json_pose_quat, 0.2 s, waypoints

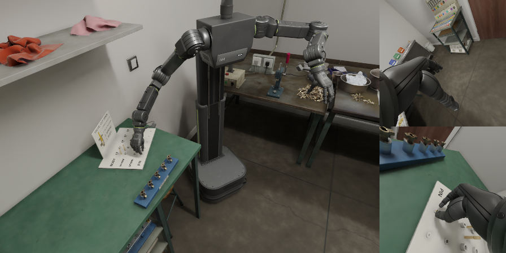R 161 -610 34, 0 0 -100, 76 -65 0, 4, tips 12 27 105, 13 52 106, 6 36 62, -9 34 55, -18 33 50. L 524 221 316, 0 0 -100, -100 0 0, 81, tips 13 10 103, 18 -89 104, 3 -90 105, -11 -90 102, -24 -88 86. Base. Camera 1047 -675 880, -71 30 -64, 44 90 -6
{"right": {"position": [0.161, -0.610, 0.034], "rotation": [0.001, -0.908, -0.419, -0.001], "gripper": 0.004, "thumb": [0.012, 0.027, 0.105], "index": [0.013, 0.052, 0.106], "middle": [0.006, 0.036, 0.062], "ring": [-0.009, 0.034, 0.055], "little": [-0.018, 0.033, 0.050]}, "left": {"position": [0.524, 0.221, 0.316], "rotation": [0.001, 0.707, -0.707, -0.001], "gripper": 0.081, "thumb": [0.013, 0.010, 0.103], "index": [0.018, -0.089, 0.104], "middle": [0.003, -0.090, 0.105], "ring": [-0.011, -0.090, 0.102], "little": [-0.024, -0.088, 0.086]}, "base": [0.000, 0.000, 0.000]}

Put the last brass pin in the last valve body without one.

{"right": {"position": [0.161, -0.610, 0.023], "thumb": [0.013, 0.027, 0.105]}}
